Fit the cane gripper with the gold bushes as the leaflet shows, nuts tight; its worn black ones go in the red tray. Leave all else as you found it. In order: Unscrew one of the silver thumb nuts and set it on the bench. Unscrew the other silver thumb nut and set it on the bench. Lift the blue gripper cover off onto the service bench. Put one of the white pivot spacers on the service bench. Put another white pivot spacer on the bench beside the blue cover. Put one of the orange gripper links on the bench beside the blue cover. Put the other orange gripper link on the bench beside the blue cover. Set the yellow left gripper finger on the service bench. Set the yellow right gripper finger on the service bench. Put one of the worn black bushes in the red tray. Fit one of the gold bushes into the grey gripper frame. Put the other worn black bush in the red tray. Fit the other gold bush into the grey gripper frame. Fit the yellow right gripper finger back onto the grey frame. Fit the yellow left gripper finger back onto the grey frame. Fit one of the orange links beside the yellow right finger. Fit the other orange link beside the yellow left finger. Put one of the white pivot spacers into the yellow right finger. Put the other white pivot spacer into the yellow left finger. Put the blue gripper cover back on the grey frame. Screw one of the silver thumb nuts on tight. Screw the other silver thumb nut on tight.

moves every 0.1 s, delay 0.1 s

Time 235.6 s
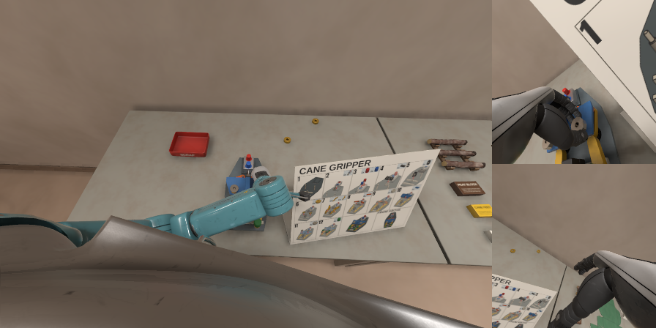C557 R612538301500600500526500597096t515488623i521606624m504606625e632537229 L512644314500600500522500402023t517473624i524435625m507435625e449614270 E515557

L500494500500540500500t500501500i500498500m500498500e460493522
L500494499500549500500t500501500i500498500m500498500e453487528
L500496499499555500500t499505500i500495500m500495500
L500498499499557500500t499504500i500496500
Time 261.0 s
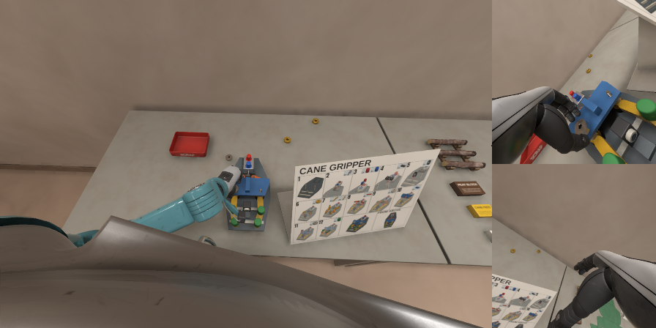C557 R612538301500600500526500597096t515488623i521606624m504606625e632537229 L490642315504599513460513409036t516480624i524428626m506429625e409609262 E515557

L499499501499552499500t500499500
L498499502499546499500
L499499502499543499500
L499499503499542500500
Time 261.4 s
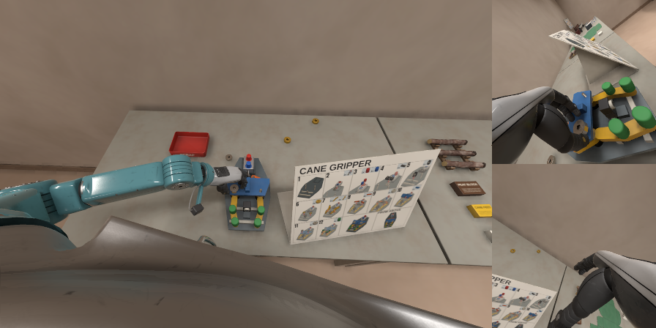C557 R612538301500600500526500597096t515488623i521606624m504606625e632537229 L490643314510599507411512455035t515479624i524428626m506428625e393589283 E515557

L499499504499541500500
L500499503499545500500
L502498502499550499500
L503498501499554499500
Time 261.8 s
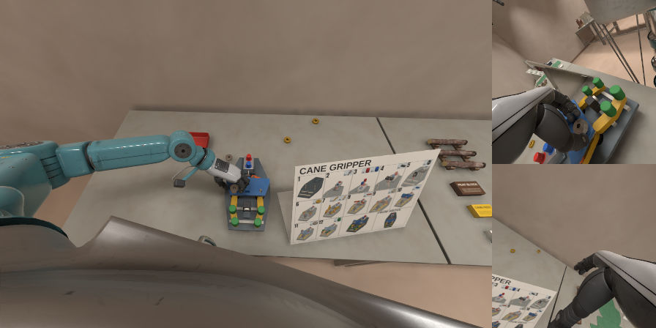C557 R612538301500600500526500597096t515488623i521606624m504606625e632537229 L489643315511599498403511522035t515478624i524428626m506428625e398580297 E515557

L503499501499557500500
L503499501500559501500
L502500501500560501500
L502502501500559501500
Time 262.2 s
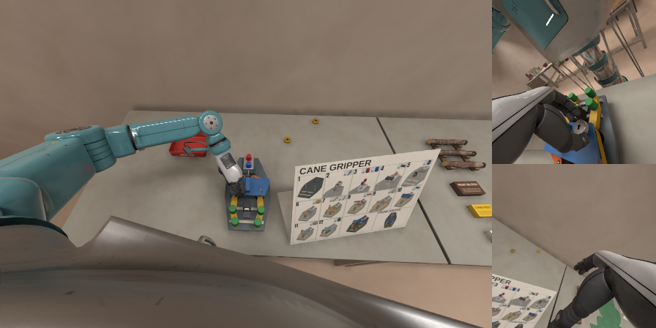C557 R612538301500600500526500597096t515488623i521606624m504606625e632537229 L489642315507599491440512579035t515478624i524428626m506428625e418581309 E515557

L502504500500557501500
L502504500501551501500e549491509
L502504500501541501500e537486508
L501503501501527501500e524488505
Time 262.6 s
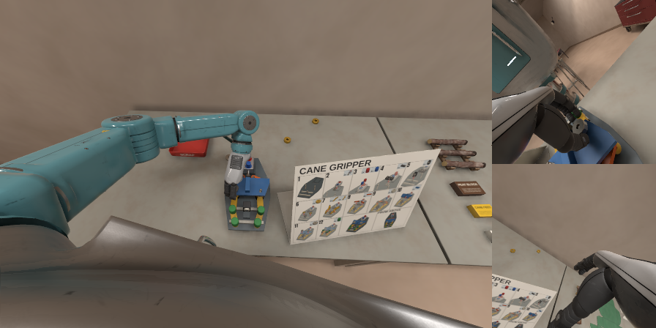C557 R612538301500600500526500597096t515488623i521606624m504606625e632537229 L489644315497599489526512596035t515478624i524428626m506428625e441579314 E515557

L500501501500512500500
hold
hold
hold
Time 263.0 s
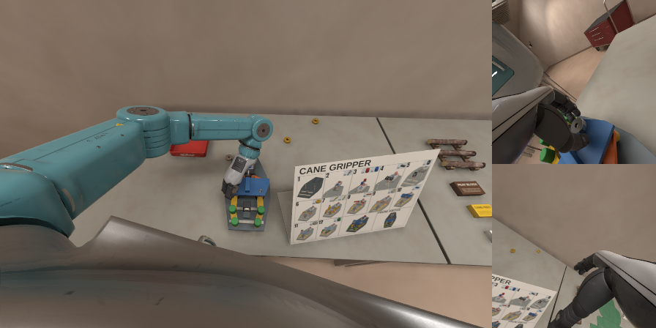C557 R612538301500600500526500597096t515488623i521606624m504606625e632537229 L490645315495599490549511587035t515478624i524428626m506428625e447576316 E515557

Lt500497500i500505500m500503500
Lt500495500i500507500m500505500
Li500507500m500505500
Lt500495500i500507499m500505500
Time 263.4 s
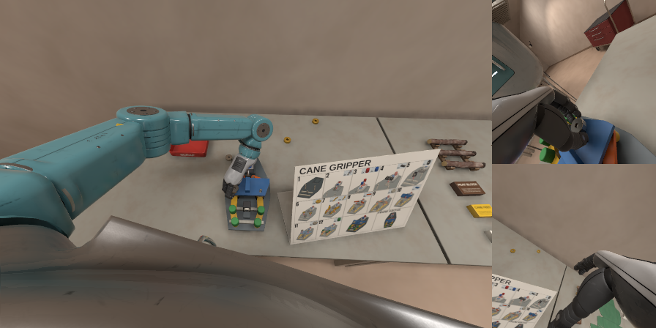C557 R612538301500600500526500597096t515488623i521606624m504606625e632537229 L490645315495599490549511587028t516475624i524434626m506432625e447576316 E515557

Lt500501500i500507500m500505500
Lt500499500i499503500m500501500
L500500500t500491498i498505498m500503498
Lt501482496i498508497m500506497
L501500500500498500500t502478493i498510496m500508496
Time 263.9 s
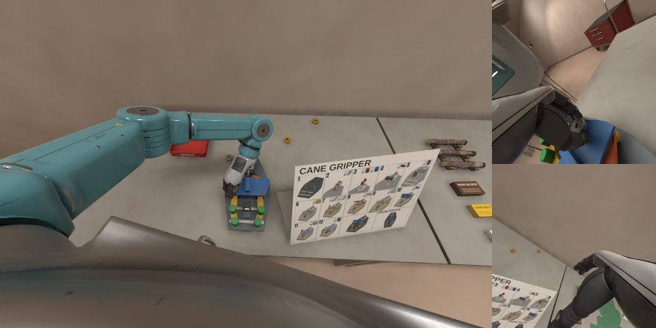C557 R612538301500600500526500597096t515488623i521606624m504606625e632537229 L490645315495599490549511587024t515475625i524437626m506435625e447576316 E515557

L500500500500486500500t502480494
L500500500500472500500t502479494i498512496m499509497
L499500499500458500500t502480494
L499500499500448500500e452506493
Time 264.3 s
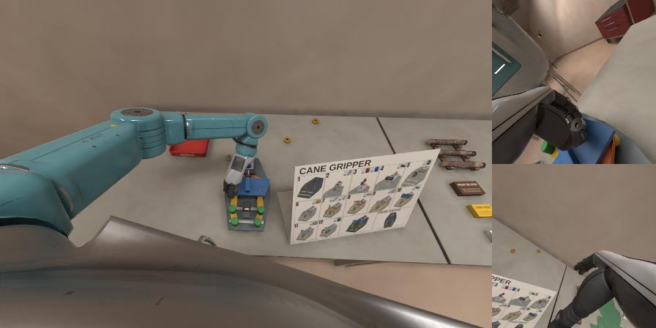C557 R612538301500600500526500597096t515488623i521606624m504606625e632537229 L490645315497599489530511595022t515473624i524436626m507435625e443577315 E515557

L499500499500443500500
L499500499500442500500
L499500500500442499500e440502477
L499500500500442499500
